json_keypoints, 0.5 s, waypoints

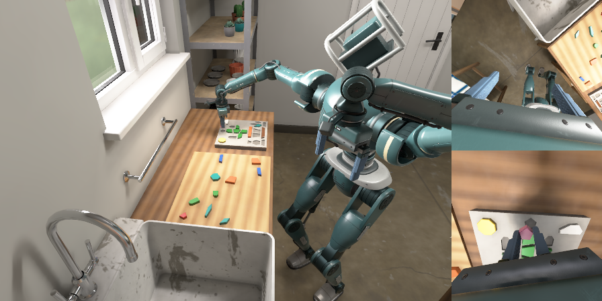R 285 -660 78, -1 0 -100, -31 -95 0, 26. L 381 239 451, 0 0 -100, 0 -100 0, 110. Base. Camera 867 614 887, -35 -74 -58, -90 44 -3
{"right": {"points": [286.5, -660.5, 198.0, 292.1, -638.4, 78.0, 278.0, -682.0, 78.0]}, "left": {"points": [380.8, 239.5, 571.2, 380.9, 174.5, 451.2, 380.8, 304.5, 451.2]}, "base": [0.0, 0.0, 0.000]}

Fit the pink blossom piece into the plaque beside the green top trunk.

{"right": {"points": [282.3, -670.5, 188.8, 284.4, -660.9, 68.7, 278.5, -680.4, 68.8]}, "left": {"points": [380.7, 239.4, 571.3, 380.8, 174.4, 451.3, 380.7, 304.4, 451.3]}}
